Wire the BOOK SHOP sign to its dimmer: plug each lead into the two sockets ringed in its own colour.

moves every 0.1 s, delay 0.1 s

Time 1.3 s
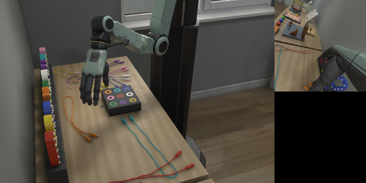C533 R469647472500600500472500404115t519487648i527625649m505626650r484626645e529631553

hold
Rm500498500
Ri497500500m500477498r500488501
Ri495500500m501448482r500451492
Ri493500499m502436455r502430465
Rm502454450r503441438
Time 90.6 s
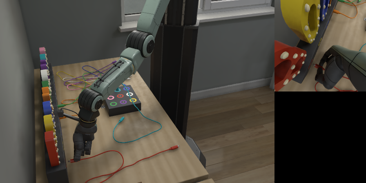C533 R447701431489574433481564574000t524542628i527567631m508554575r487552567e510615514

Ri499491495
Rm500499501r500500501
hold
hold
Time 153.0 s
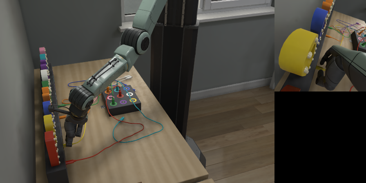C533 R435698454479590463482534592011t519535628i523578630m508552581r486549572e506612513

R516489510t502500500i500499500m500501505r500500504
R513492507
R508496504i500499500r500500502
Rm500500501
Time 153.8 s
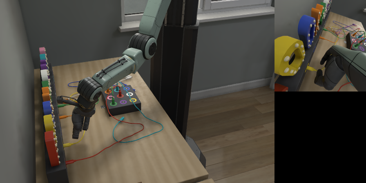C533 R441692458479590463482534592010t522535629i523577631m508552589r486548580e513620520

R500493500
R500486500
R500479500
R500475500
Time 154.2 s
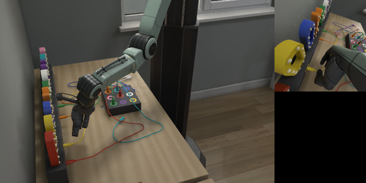C533 R441688458479590463482534592010t522535629i523577631m508552589r486548580e513620521

R500478500
R500485500
R500493500
hold
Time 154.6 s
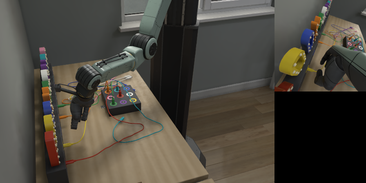C533 R441680458479590463482534592010t522535629i523577631m508552589r486548580e513621521

hold
B498500500
B492500500
B482500500
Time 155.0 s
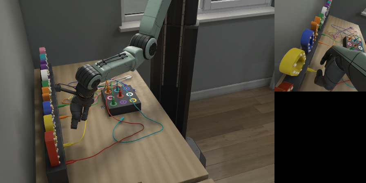C533 R442680458479590463482534592010t522535629i523577631m508552589r486548580e513621521

B473500500
B464500500
B457500500
B451500500
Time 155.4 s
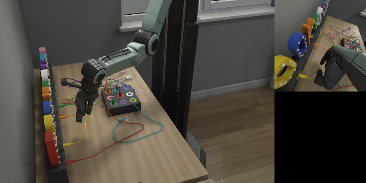C533 R445680471479591463482534592010t522535629i523577631m508552589r486548580e516621532

B447500500
B443500500
B440500500
B439500500
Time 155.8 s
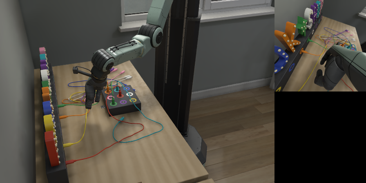C533 R452680494479590463482534592010t522535629i523577631m508552589r486548580e523621554

B441500500
B444500500
B448500500
B452500500
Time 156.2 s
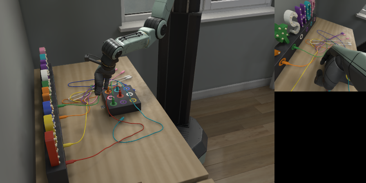C533 R459680519479590463482534592010t522535629i523577631m508552589r486548580e530621579

R500500499 B459500501
B467500501
B475500500
B484500500
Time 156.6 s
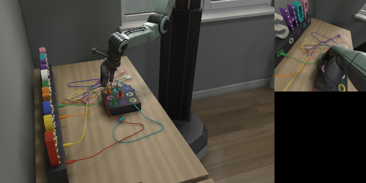C533 R464679535479590462482534592010t522535629i523577631m508552589r486548580e535621597

B493500500
hold
hold
hold
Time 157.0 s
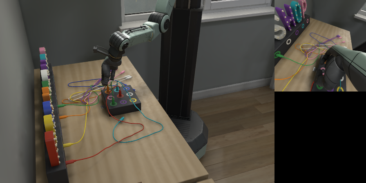C533 R465680538479590463482534592010t522535629i523577631m508552589r486548580e536621601

hold
hold
R501493502
R501487503500499500500
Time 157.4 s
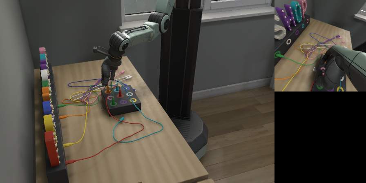C533 R465679538479590463482534592010t522535629i523577631m508552589r486548580e536621601

R503483508500496499500
R506483515500492498500
R509487522500487498500
R511493526499483497500
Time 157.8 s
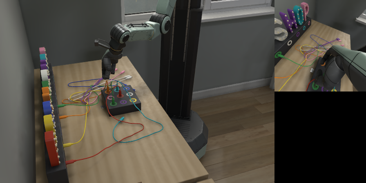C533 R467672542484591461474535590010t522535629i523577631m508552589r486548580e538623605

R511497527499482497500
R510499526499481498500
R509500524499481498500
R509501522498481498500
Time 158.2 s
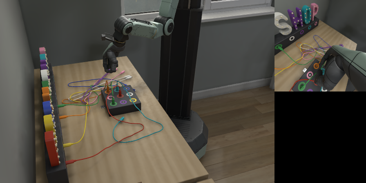C533 R472671554499590457452537579010t522535629i523577631m508552589r486548580e544631617

R509501522498481499500
R508501521498482500500
R508500520498482500500
R508500520497481501500
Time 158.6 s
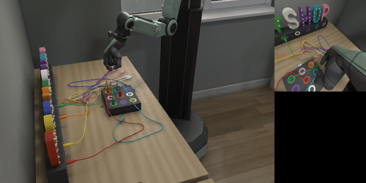C533 R477671563513589456432540561010t522535629i523577631m508552589r486548580e551635629

R508501520497481501500
R507501519497482501500
R507501519497482502500
R508502519497482503500
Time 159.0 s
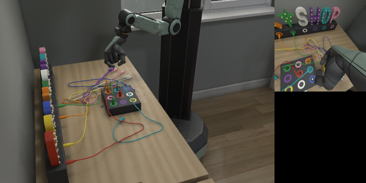C533 R481671572524587457417541537010t522535629i523577631m508552589r486548580e557638638

R508502518496482503500
R507503518496482503500
R507504519497482504500
R508505519497482505500
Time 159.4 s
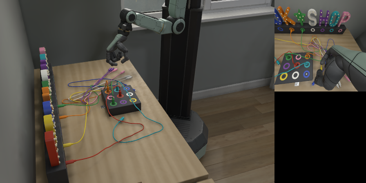C533 R484672580531586460408538511010t522535629i523577631m508552589r486548580e565639645

R508506518496482506500
R508508518496482506500
R508510518497483506500
R507513517497483507500
